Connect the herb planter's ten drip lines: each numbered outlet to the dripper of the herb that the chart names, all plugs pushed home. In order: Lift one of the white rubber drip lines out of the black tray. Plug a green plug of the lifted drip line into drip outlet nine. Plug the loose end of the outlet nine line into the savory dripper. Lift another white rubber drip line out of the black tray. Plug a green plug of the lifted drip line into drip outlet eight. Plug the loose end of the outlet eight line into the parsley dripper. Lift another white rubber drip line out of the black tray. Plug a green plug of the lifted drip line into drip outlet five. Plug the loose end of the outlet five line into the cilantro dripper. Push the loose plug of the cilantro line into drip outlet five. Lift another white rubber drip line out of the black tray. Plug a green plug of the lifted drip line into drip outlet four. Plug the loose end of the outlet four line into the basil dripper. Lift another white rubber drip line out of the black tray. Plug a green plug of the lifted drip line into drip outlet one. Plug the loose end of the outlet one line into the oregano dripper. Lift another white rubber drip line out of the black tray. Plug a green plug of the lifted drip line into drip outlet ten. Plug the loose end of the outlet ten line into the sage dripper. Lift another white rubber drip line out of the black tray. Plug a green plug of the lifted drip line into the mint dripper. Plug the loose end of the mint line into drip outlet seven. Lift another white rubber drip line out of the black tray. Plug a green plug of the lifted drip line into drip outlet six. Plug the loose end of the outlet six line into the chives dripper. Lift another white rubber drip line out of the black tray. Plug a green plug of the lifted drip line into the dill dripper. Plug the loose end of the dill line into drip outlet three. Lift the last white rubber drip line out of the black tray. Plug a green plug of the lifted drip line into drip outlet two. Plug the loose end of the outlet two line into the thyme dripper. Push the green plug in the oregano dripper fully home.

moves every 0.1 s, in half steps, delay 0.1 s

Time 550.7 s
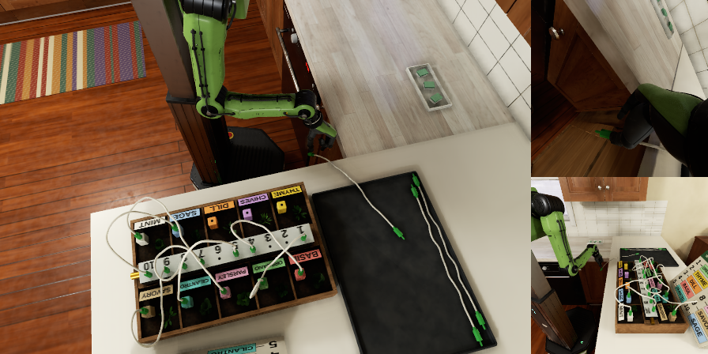C565 R541765401480591464592530524016t515525624i515569625m506544574r490540566e457713416

R484516488500508510500
R488520488500506506500
R492520492
R496512496
R498504498
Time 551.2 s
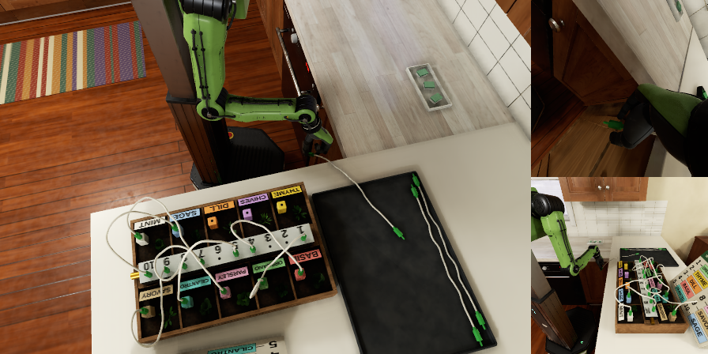C565 R538769399474590466592534520016t515525624i515569625m506544574r490540566e457713415

hold
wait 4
Rt500503500i500496500
R502498500
Ri500496500
Rt500503500i500496500
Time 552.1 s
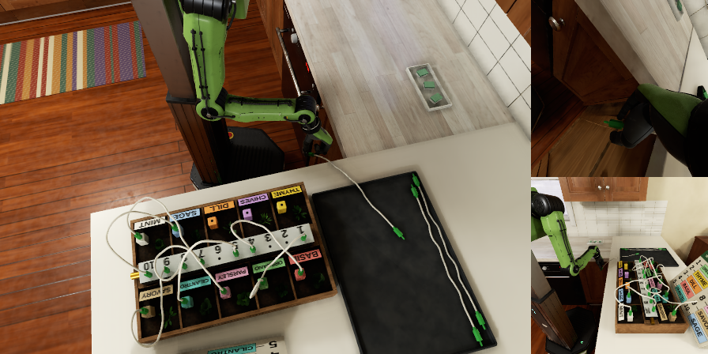C565 R538769399474590466592534520012t515527624i515566625m506544574r490540566e457713415

Ri500496500
Ri500496500
Rt500503500i501496500
Ri501496500
Ri501496500
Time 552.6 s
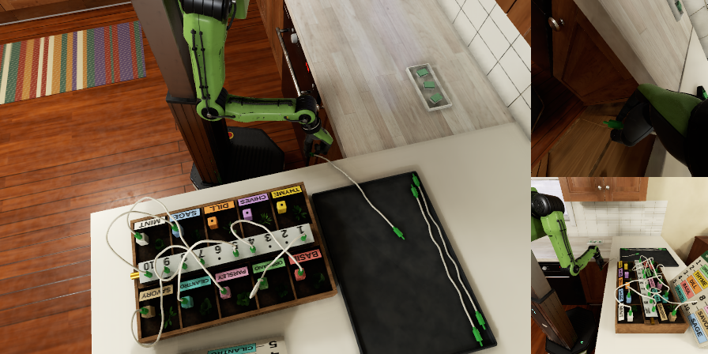C565 R538769399474590466592534520006t515531624i516560625m506544575r490540566e457713415

Rt500503500i500496500
R500496500i500495500
R504474500500500500500t500501500i500498499
R508446498498500500500t500506498i501492497m500500498r500500499
R508420498t501514495i502486494m500500497r500500497
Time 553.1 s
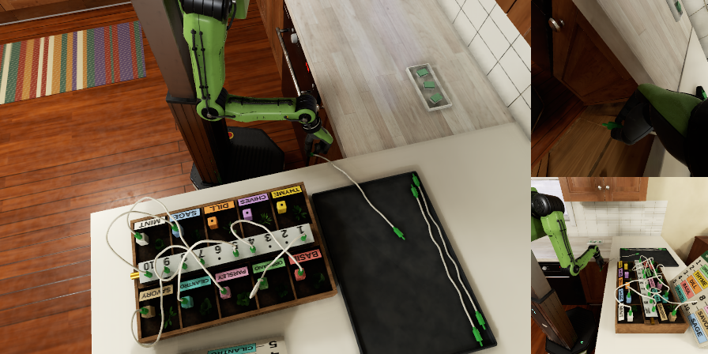C565 R539765399474590465592534520004t515532624i516557626m506544575r490540566e458713414

R506406498496500500500t502518494i503484493
R508400496496500492500m500500497r500500497
R512402494496502484500i503483493m500500497r500500497
R520420494495500476500m500500497
R530440491495498468500m500500497r500500497
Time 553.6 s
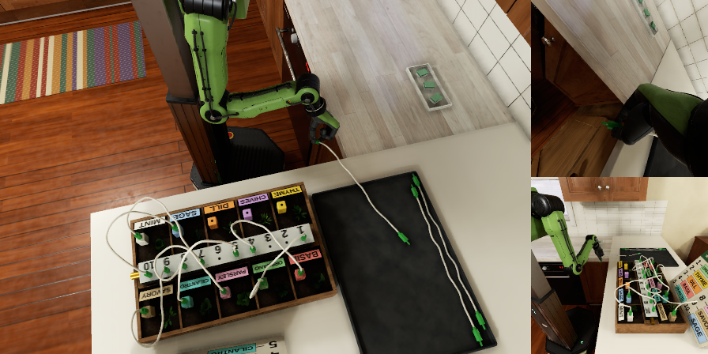C565 R542741398481591462594527518001t515533624i516556625m506544570r490540562e460713411

R534458491495498464500
R534464493497498464500t502517494m500500497r500501497
R534464495497496464500
R532460499497494462500m500500497r500501498
R528458503497494462500
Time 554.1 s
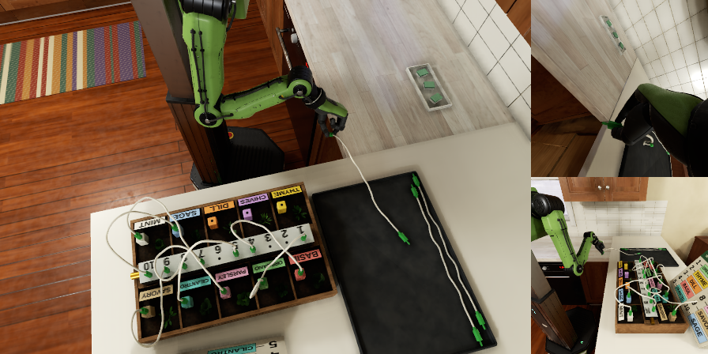C565 R552729396511590459598497520001t515533624i516556625m506544566r490541558e455712407

R526454505499492462500m500500497r500501499
R526450507499492464500
R524448511499492464500
R522444513501490464500m500501499r500501499
R522442515501490464500
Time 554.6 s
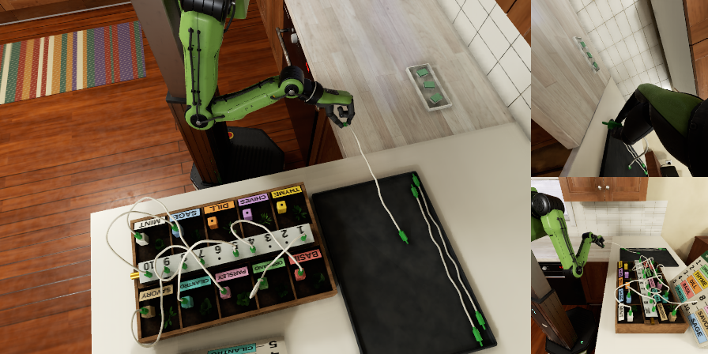C565 R560716398543581460590465527001t515533624i516556625m506544563r490542557e449710404

R520440518501490464500
R518440520501490464500
R516438522501490464500
R516436522499492464500
R514434522499492464500
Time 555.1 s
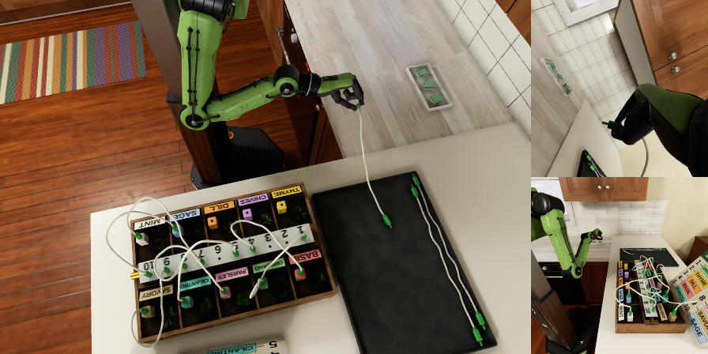C565 R566699403570562465571439534002t515533624i516556625m506545563r490543556e447710405

R512432522499494462500
R508432520499494462500
R506432518499496462500
R502430516499498462500
R498430514499498462500
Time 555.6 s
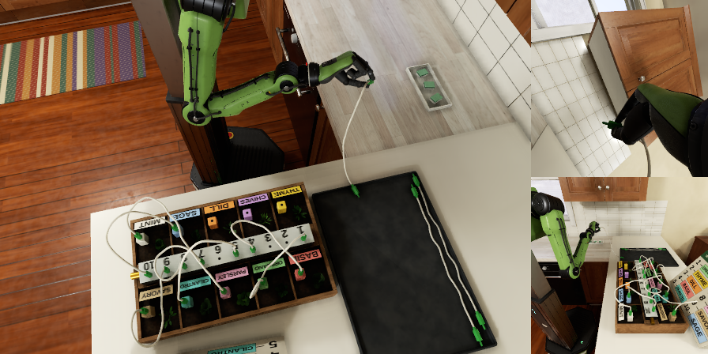C565 R569680409588534468545419538002t515533624i516556625m506545563r490543556e449711411

R494432512497500464500
R488434510497500464500
R476442511499502462500
R464458511499502466500
R452502511
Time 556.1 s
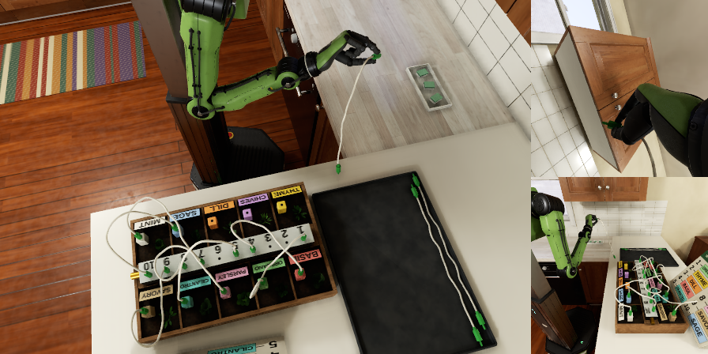C565 R565662412594503467516409539002t515533624i516556625m506545563r490543556e448712418

R442546509498500500500
R442578507500500516500
R450586505501498526500
R454586507501496530500
R454580507501496530500
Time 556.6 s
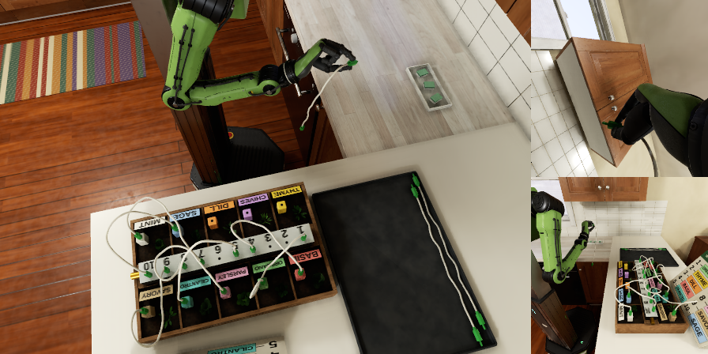C565 R552677414594511468524411539002t515533624i516556625m506545563r490543556e427704420

R456566505501498526500
R464550505500498520500
R480528502
hold
R500502500500500502500
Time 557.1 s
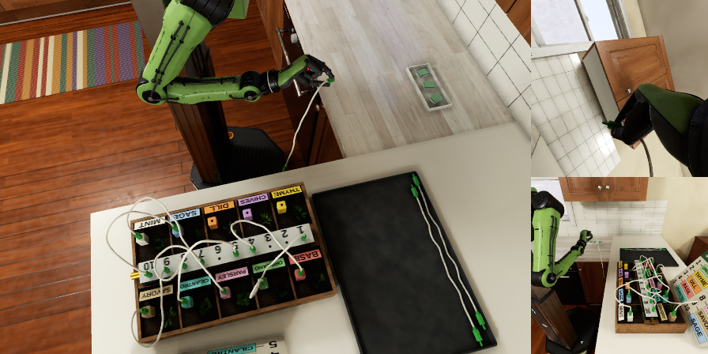C565 R543691415592526470537416539002t516533624i516556625m506545563r490543556e417698419

hold
hold
R500498500
hold
hold
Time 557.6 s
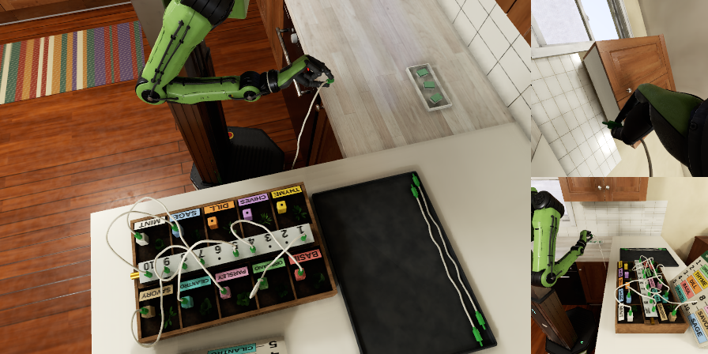C565 R543691415591527470538416539002t516533624i516556625m506545563r490543556e417697419

hold
hold
hold
hold
hold
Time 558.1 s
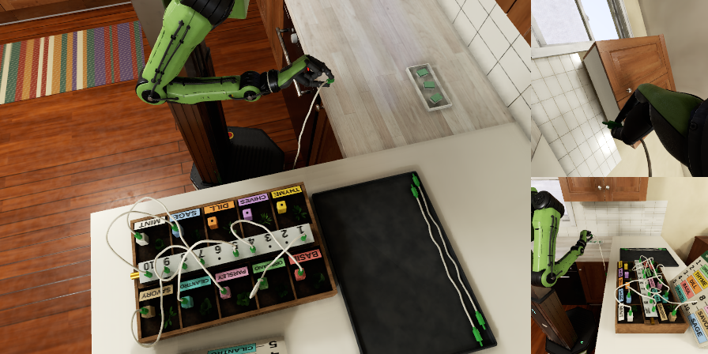C565 R543691415591527470538416539002t516533624i516556625m506545563r490543556e417697419

hold
hold
hold
hold
hold
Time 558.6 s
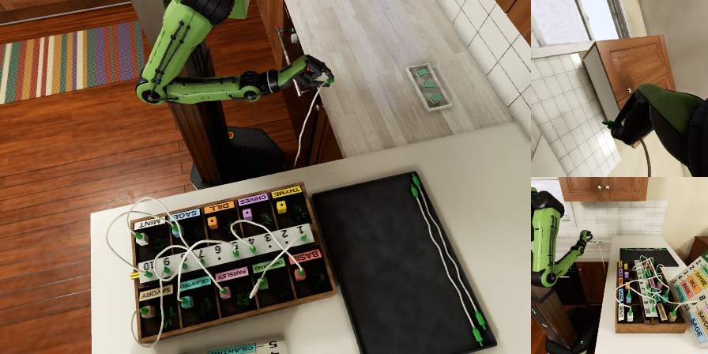C565 R543691415591527470538416539002t516533624i516556625m506545563r490543556e417697419

hold
hold
hold
hold
Rt501517494i503484494
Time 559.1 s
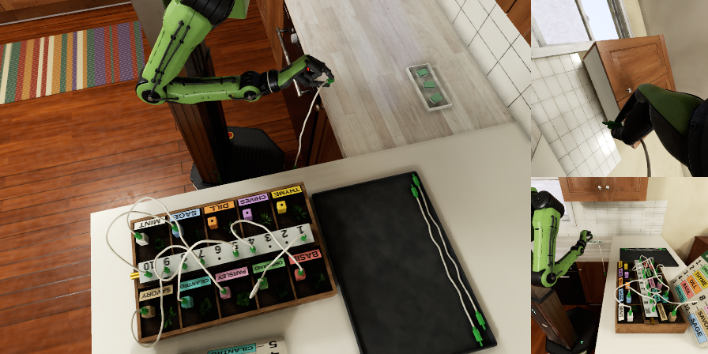C565 R543691415591527470538416539002t516533624i516556625m506545563r490543556e417697419

hold
hold
hold
hold
hold
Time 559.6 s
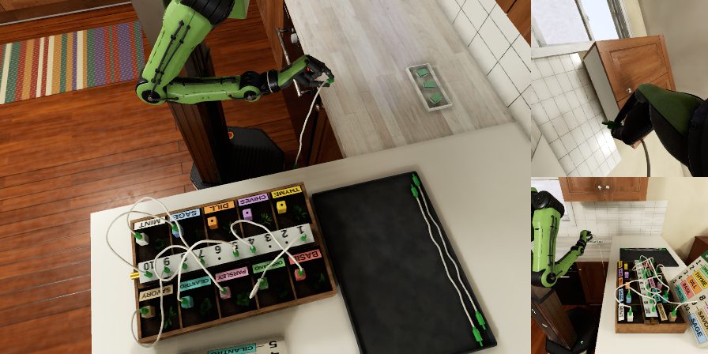C565 R543691415591527470538416539002t516534624i517556625m506545563r490543556e417697419

hold
hold
hold
hold
hold
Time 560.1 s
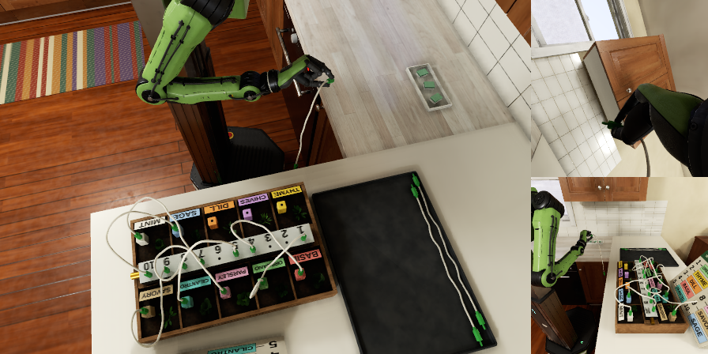C565 R543691415591527470538416539002t516534624i517556625m506545563r490543556e417697419

hold
hold
hold
hold
hold
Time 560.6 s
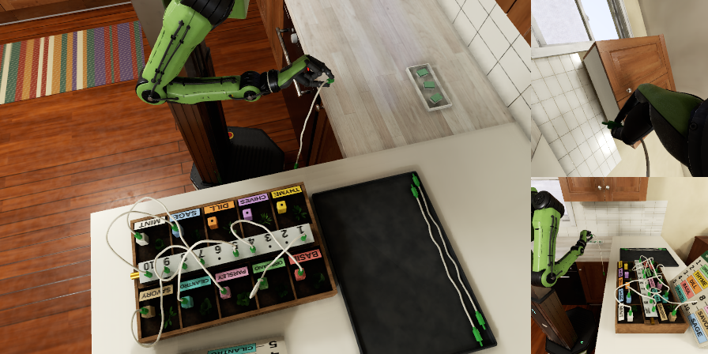C565 R543691415591527470538416539002t516534624i517556625m506545563r490543556e417697419

hold
hold
hold
hold
hold
hold
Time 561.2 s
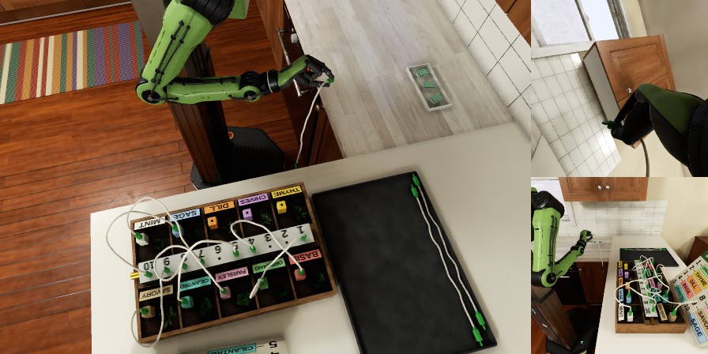C565 R543691415591527470538416539002t516534624i517556625m506545563r490543556e417697419

hold
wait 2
B500500497
B500500485
B500500469
B500500452
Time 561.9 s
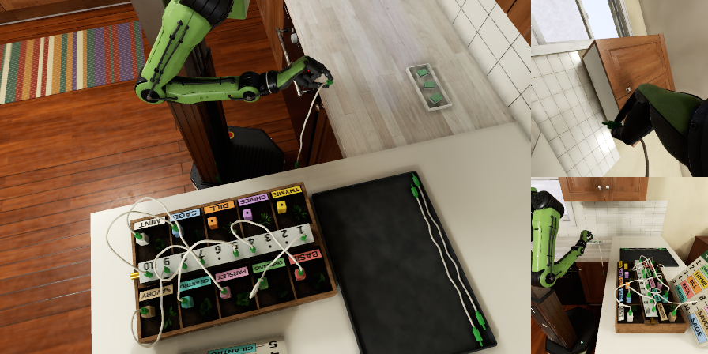C565 R541691412590527466540416538002t516534624i517556625m506545563r490543556e415697421

R498500500 B500500440
B500500432
B500500429
B500500429
B500500433
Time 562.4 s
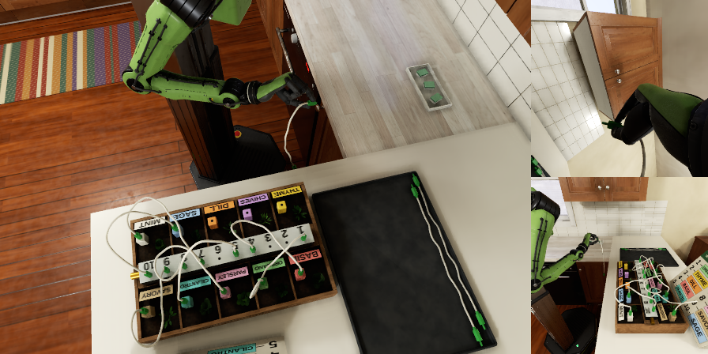C565 R524691393579527445547416527002t516534624i517556625m506545563r490543556e404697432

B500500443
B500500456
B500500471
hold
hold
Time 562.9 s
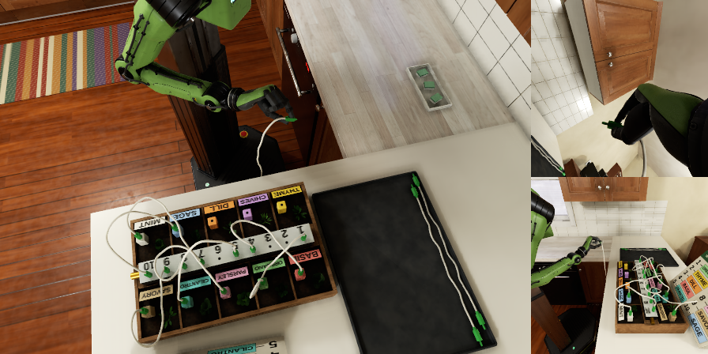C565 R513691384571527435551416520002t516534624i517556625m506545563r490543556e400697440

hold
B500500499
hold
hold
hold
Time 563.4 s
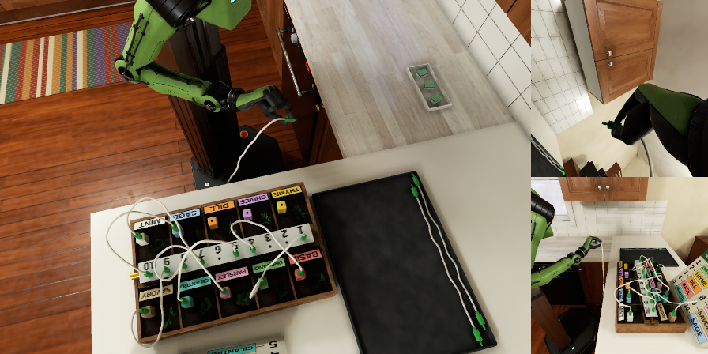C565 R513691384571527435551416520002t515534624i517556625m506545563r490543556e400697440

Rt502517494
hold
hold
hold
hold
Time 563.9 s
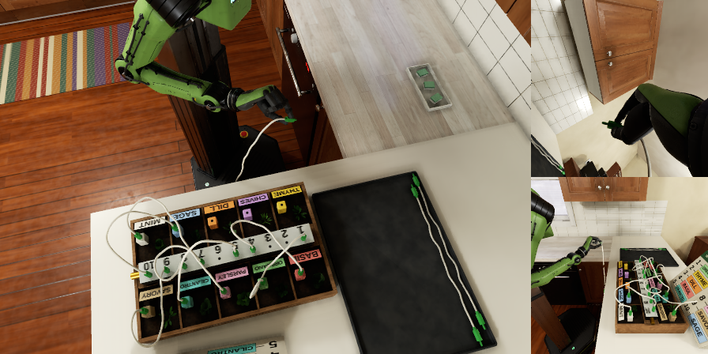C565 R513691384571527435551416520002t516534624i517556625m506545563r490543556e400697440

hold
hold
R494516506506494508500
R488530510510488514500
R484532514512480518500
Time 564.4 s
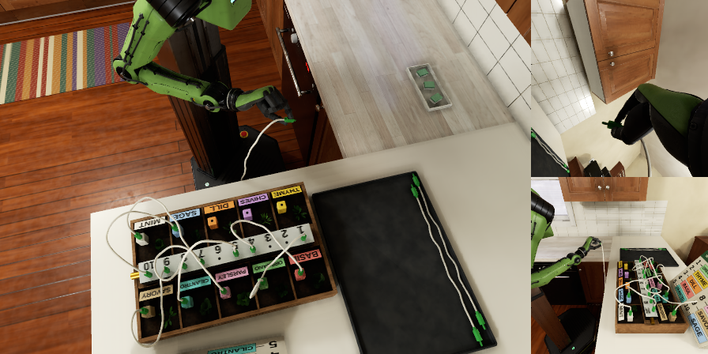C565 R512694385572533439554418519002t516534624i517556625m506545563r490543556e396696437

R482528516512474518500
R484518518510468514500
R488510518508466512500
R492500516506464510500
R496496516504464510500
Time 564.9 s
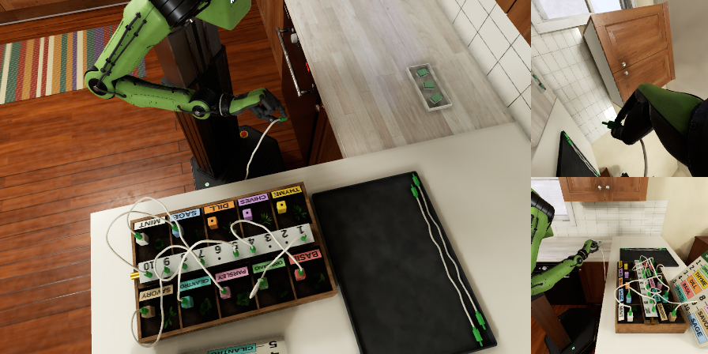C565 R508699391581547464557423528002t516534624i517556625m506545563r490543556e385685412

R496494516504464510500
R496492516504464510500
R496492514502464512500
R496494510502466516500
R498498506502470520500
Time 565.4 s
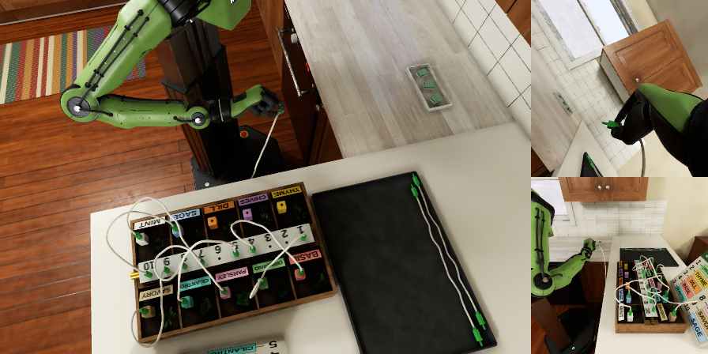C565 R507698396582557493554428544002t516534624i517556625m506545563r490543556e386669381

R498502500501474524500
R500508490499480530500
R502514480497486534500
R505522466493498534500
R507524454489510532500
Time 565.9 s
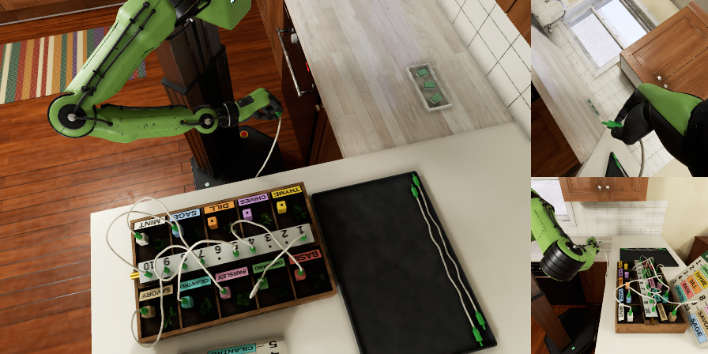C565 R507702392563577504564445553002t516534624i517556625m506545563r490543556e397649358

R507524446487518528500
R503522440485524526500
R501520436485528522500
R501516436484528518500
R498516434484530516500
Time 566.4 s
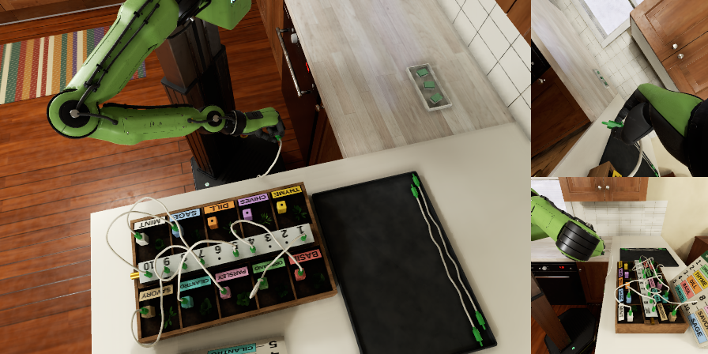C565 R506708375543589482584468543002t516534623i517556625m506545563r490543556e403640352

R494512432484532516500
R490510434484532514500
R487506434484532512500
R483504434484534510500
R481500436484534508500
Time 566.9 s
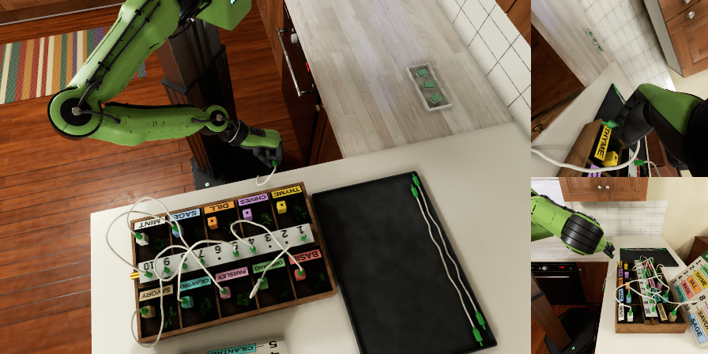C565 R503710357523589461597483519002t516534623i517556625m506545563r490543556e406638350

R477498437484534508500
R473496437484534508500
R471496439484534508500
R467494443484534508500
R465494445484534506500e498510502
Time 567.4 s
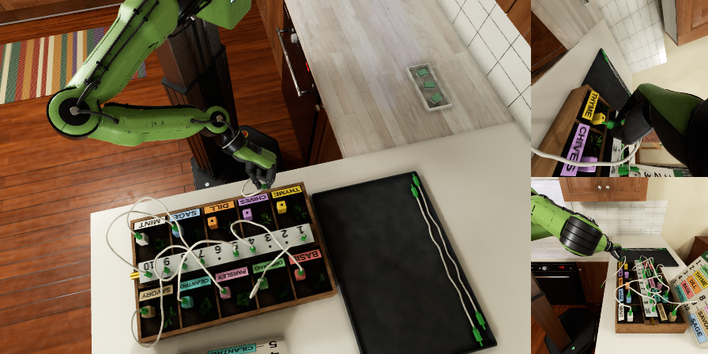C565 R494709340501584445599491489002t516534623i517556625m506545563r490543556e405639351

R463492447484534506500
R459490447484536506500
R455488449486536506500
R453490453486536506500t503516495
R453490455486534506500
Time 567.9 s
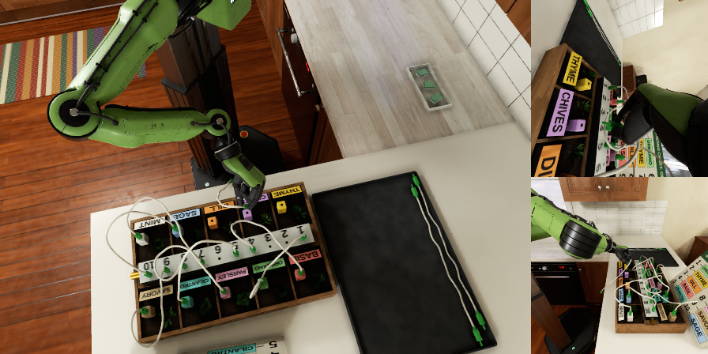C565 R482707326478575438591494459002t516534624i517556625m506545563r490543556e404641351

R451490455486534506500
R451488453486536506500
R451492453488536506500
R453498451490536504500
R459512437494534502500
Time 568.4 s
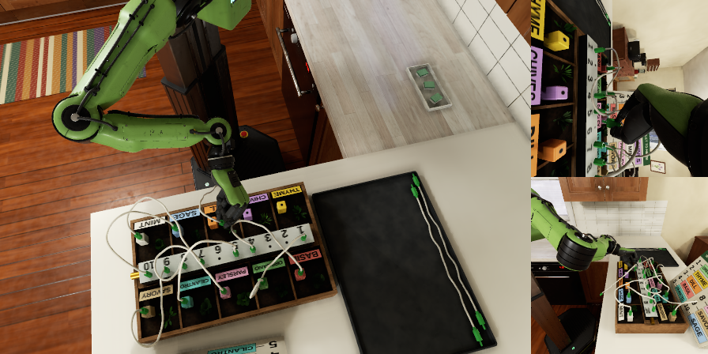C565 R468705314454567442574492433002t518534624i517556625m506545563r490543556e402651355

R468530427500528502500
R484544432504516500500t500516494i502483493
R501546446508506498500
R507538462506500496500
R507528476504496496500t499517494i503482492
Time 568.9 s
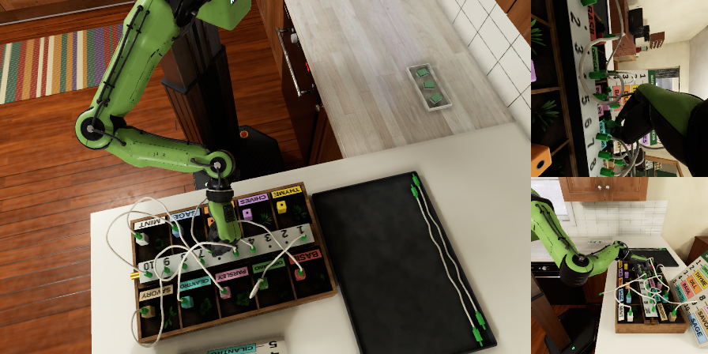C565 R465716299447570452563495423002t518534624i516556625m506545563r490543556e405669362

R504514488
hold
hold
hold
hold
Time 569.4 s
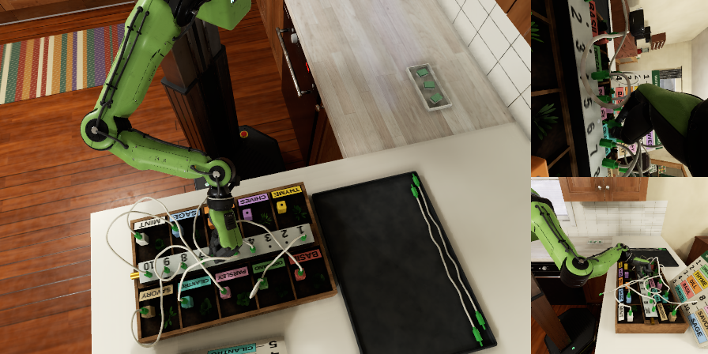C565 R465718297449571452564495424002t517534624i516556625m506545563r490543556e405670362

hold
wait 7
R500502504
R500502508502500502500
R500502506
hold
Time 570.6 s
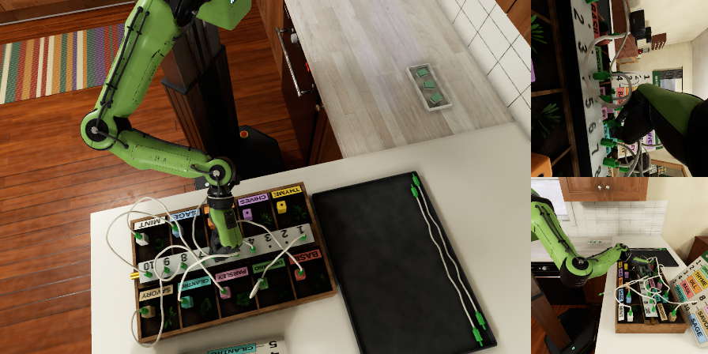C565 R465718298448571452565496424002t517534624i516556625m506545563r490543556e405670362

hold
hold
hold
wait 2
R500502498
R498504496
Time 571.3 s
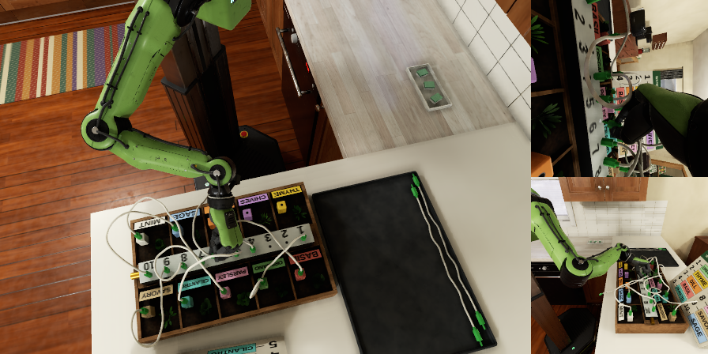C565 R465718298448571452565496424002t517534624i516556625m506545563r490543556e405671363

R498506496
R500508498502500500500
R500508500
R500506500
R500506500
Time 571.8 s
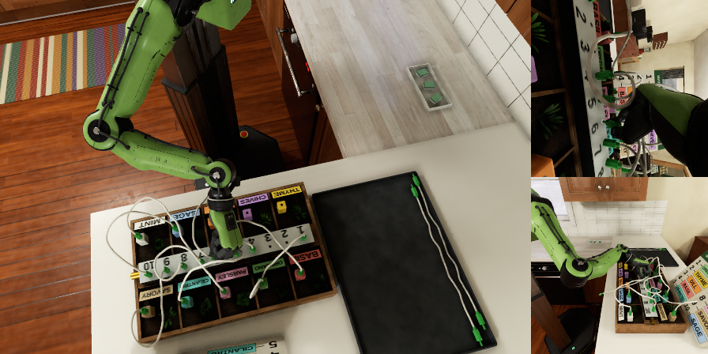C565 R465720298449572453564496424002t517534624i516556625m506545563r490543556e405672363

R500506500502500500500
hold
hold
hold
hold
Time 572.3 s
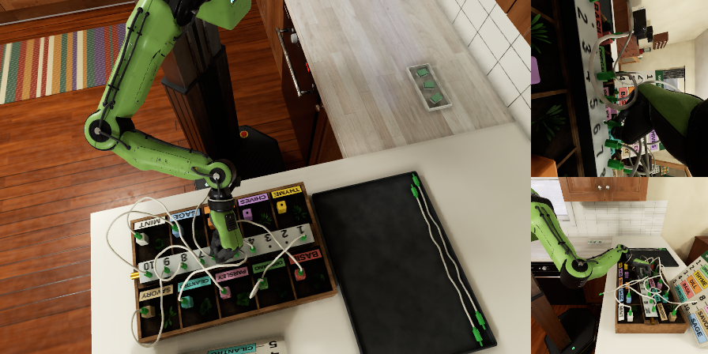C565 R465720298449572453564496424002t516534624i516556625m506545563r490543556e405672363

hold
hold
R498504500t501516495i503483493
Rt501513496i503485495
R500504500500498502500t500512497i502487496
R502504502500496504500t500511497i502488496
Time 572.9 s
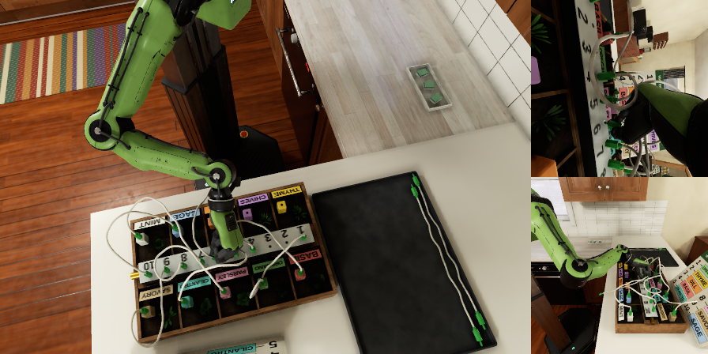C565 R465720298449572453565496424002t516534624i516557626m506545563r490543556e406672363

R504504504500494504500t500510497
R506504504502492504500
R506504504502496504500i502488496
R506504504502500502500t501509497i502489496
R506504502502508498500t501509498
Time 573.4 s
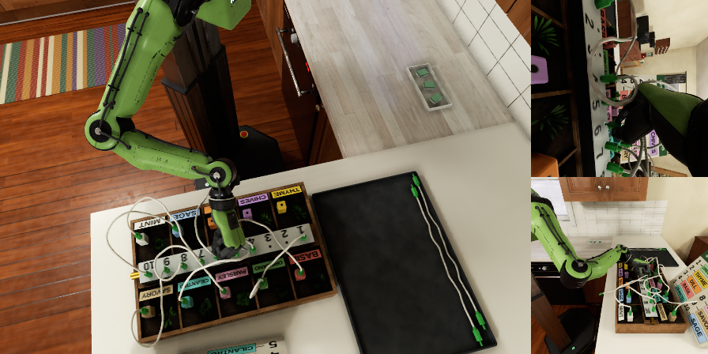C565 R467721299449571452568498426002t515534624i516557626m506545563r490543556e406674364

R502504498502512496500
hold
hold
R500502498500502500500i502490497
hold
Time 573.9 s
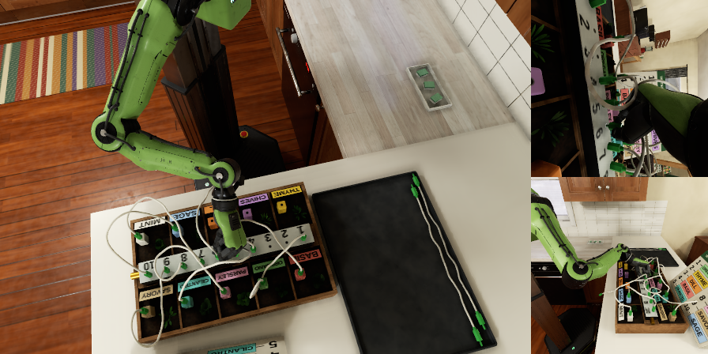C565 R467721299449573455564498423003t514533624i516556626m506545563r490543556e408676365

hold
R500502500
hold
hold
hold
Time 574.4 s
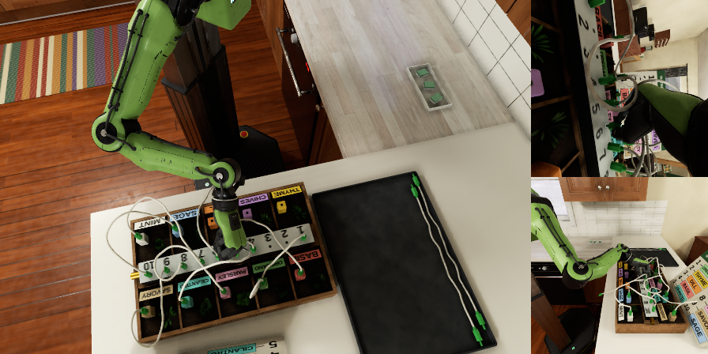C565 R467721299449573456563497423003t514533624i516556626m506545563r490543556e408676365

hold
R498504500t503517494i503482493m500499501r500500501
R496506500t504527489i505473487m500499502
R494510500t504531486i505469483m500500501
R494512500502500500500
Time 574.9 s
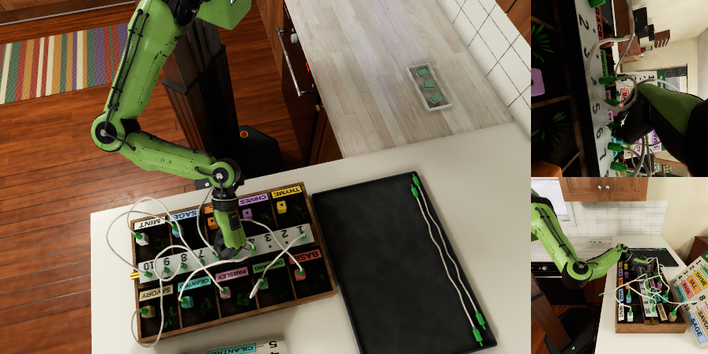C565 R467721299449573455563497423001t514535624i516556626m506544564r490543557e407676365

R494516500t505530487r500500499
R494518500502500502500m500500499
R492516498i506468484
hold
hold
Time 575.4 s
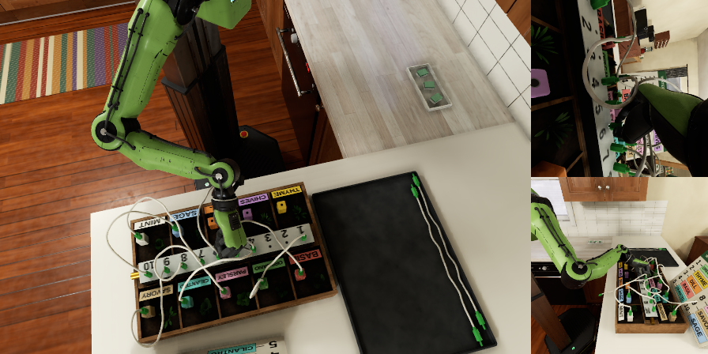C565 R468722299450574455564497423000t512535624i516557626m506545563r490543556e407676365

hold
R490514498
hold
Rt507530487i507467483
R490514496
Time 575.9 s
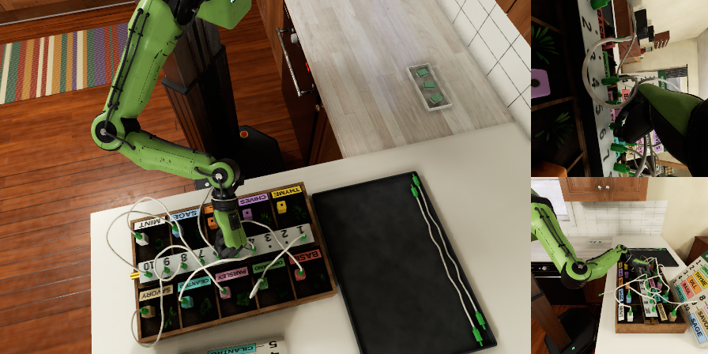C565 R468722299450574455564497423000t512536624i516557626m507545563r490543556e407676365

hold
hold
hold
R488512498
R486512498
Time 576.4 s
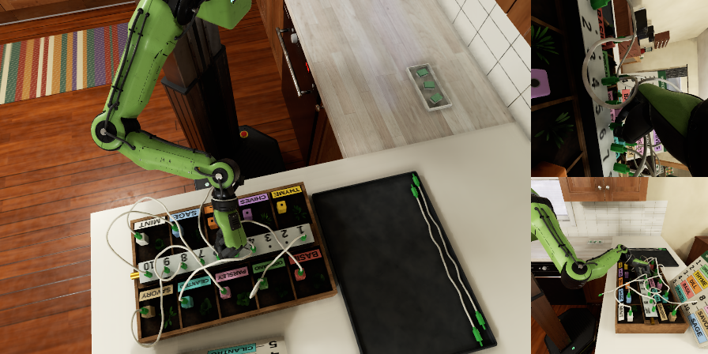C565 R468722299450574455564497423000t512536624i516557626m507545563r490543556e407676365

R486518498
R486522500504500504500
R484526500
R484528498504502504500
R482528496
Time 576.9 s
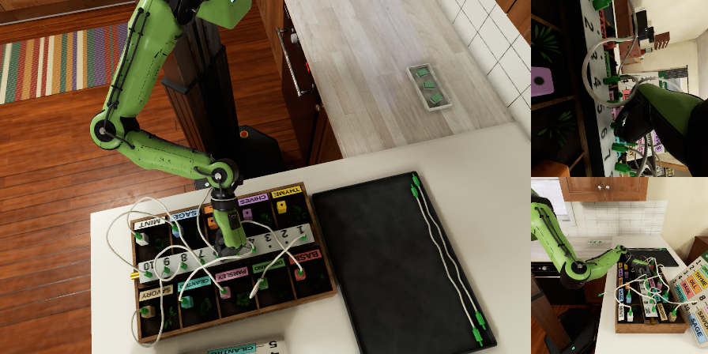C565 R468723300451575455565497424000t510537623i516558627m507545563r490543556e407676365

R482528496504502504500
hold
R484524494
R488512494502502506500i507465482
R490500494500504506500
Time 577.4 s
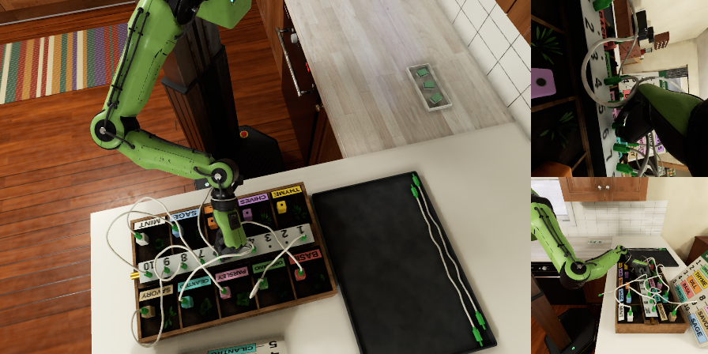C565 R468723300451575455564496424000t509537623i516558627m507545563r490543556e407676365

R490498494
hold
hold
hold
hold
